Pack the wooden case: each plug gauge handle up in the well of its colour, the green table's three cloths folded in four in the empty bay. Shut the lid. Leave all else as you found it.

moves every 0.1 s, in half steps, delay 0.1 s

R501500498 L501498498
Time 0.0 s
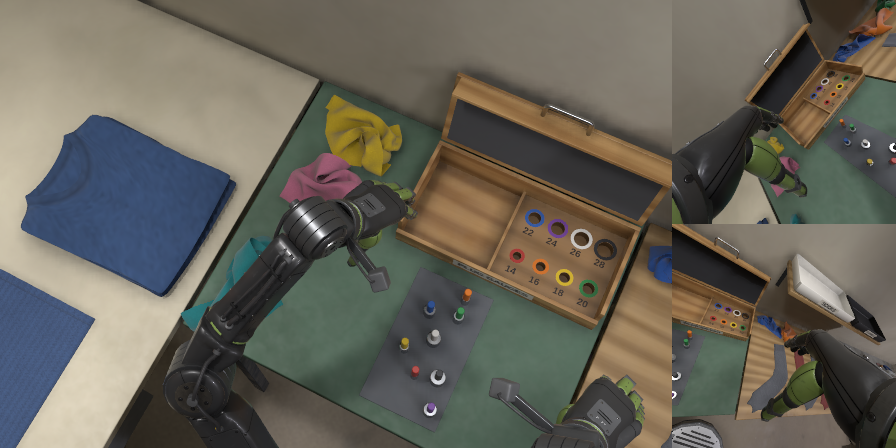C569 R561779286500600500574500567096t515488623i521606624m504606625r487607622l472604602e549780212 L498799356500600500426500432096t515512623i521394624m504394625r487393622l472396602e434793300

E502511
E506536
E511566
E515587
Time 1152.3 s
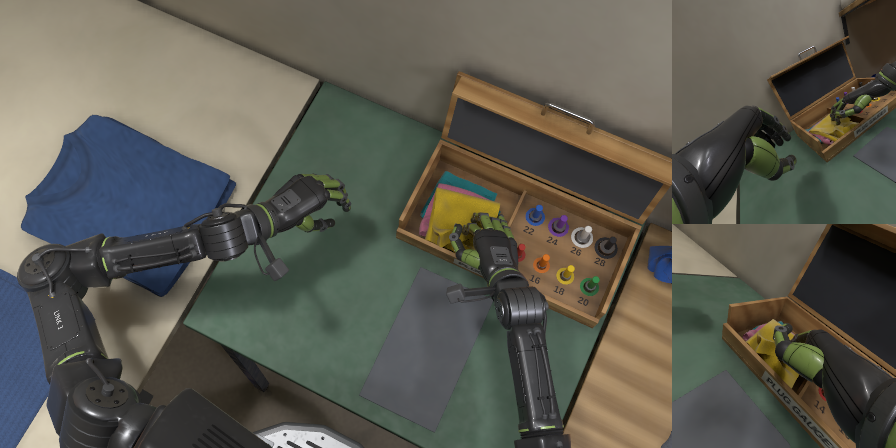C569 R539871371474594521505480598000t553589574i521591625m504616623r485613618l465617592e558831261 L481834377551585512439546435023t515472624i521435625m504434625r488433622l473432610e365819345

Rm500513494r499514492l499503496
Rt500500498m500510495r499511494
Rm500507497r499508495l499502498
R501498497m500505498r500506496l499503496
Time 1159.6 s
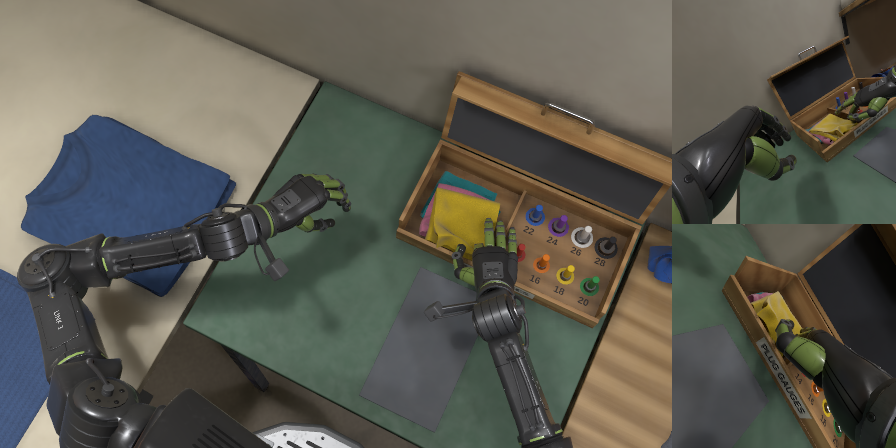C569 R546872361514598510499490599013t555591568i521591625m504647608r483640603l463622587e561829258 L481834377551585512439546435023t515472624i521435625m504434625r488433622l473432610e365819345

R499498491
R498498494
R497498495
hold
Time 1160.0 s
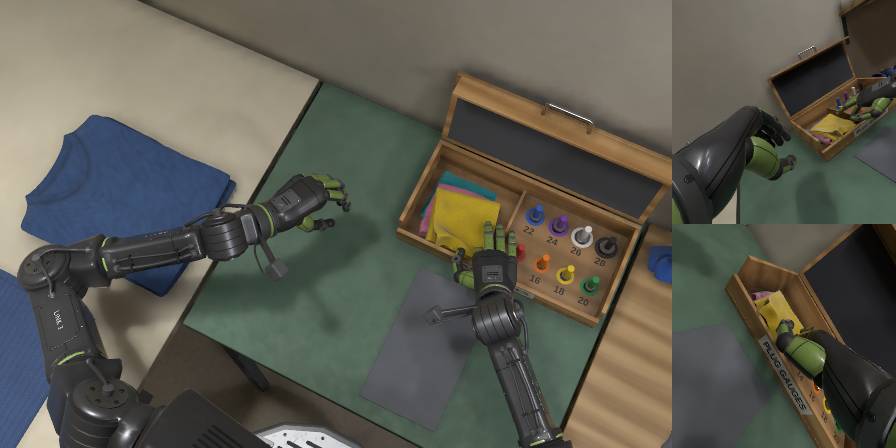C569 R546872359514599510499490599013t555591568i521591625m504647608r483640603l463622587e562829257 L481834377551585512439546435023t515472624i521435625m504434625r488433622l473432610e365819345

hold
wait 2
R500492500500502500500
R500486500
R500478500502502503500
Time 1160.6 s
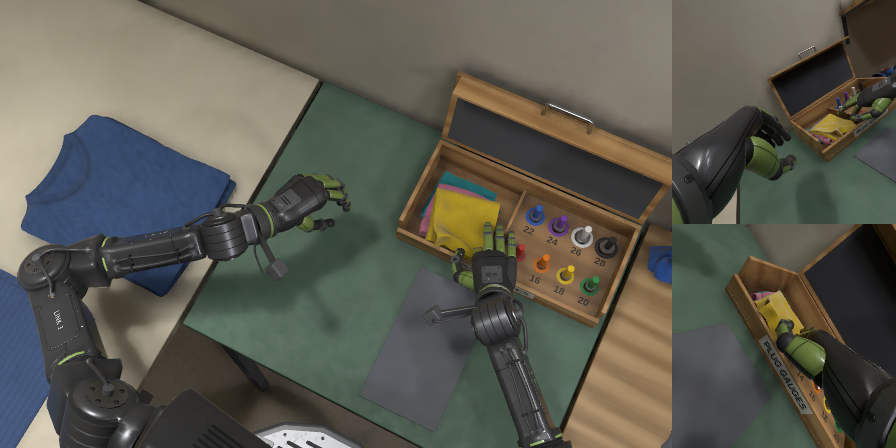C569 R546872359514599510499490599013t555591568i521591625m504647608r483640603l463622587e562829257 L481834377551585512439546435023t515472624i521435625m504434625r488433622l473432610e365819345

R500474500503502505500
R500470500502504506500
R498466501502506506500
R495466506505508507500
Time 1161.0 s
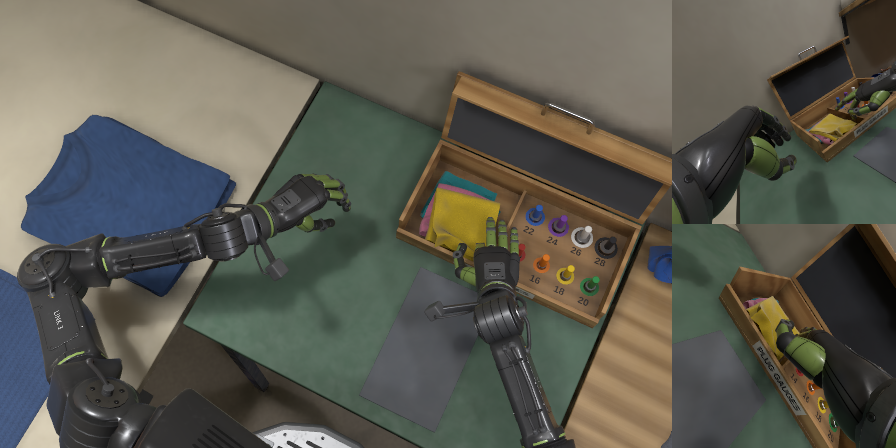C569 R546867360511599511502488599013t555591568i521591625m504647608r483640603l463622587e562828257 L481834377551585512439546435023t515472624i521435625m504434625r488433622l473432610e365819345

R492466510505508507500
R491468511506510508500
R489470512506510508500e499494516
R487470513506510508500
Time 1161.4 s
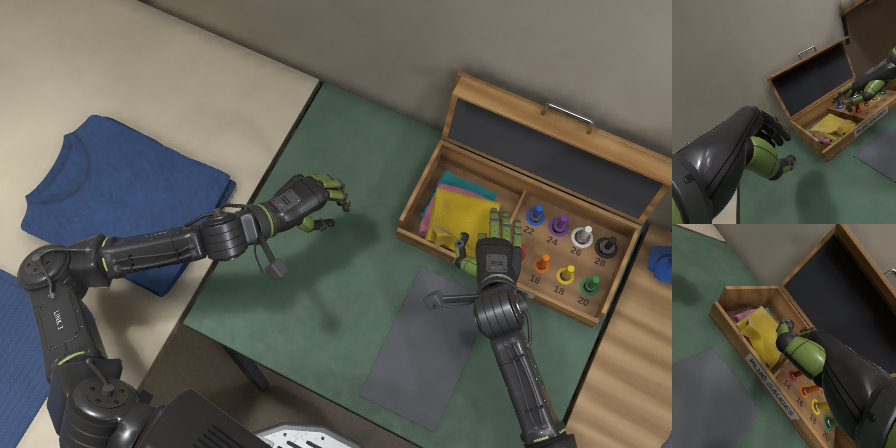C569 R544860362506599514509485598013t555591568i521591625m504647608r483640603l463622587e562827259 L481834377551585512439546435023t515472624i521435625m504434625r488433622l473432610e365819345

R487470513506510508500
R489470512506512508500
R489470512506512508500
R488472511507510507500
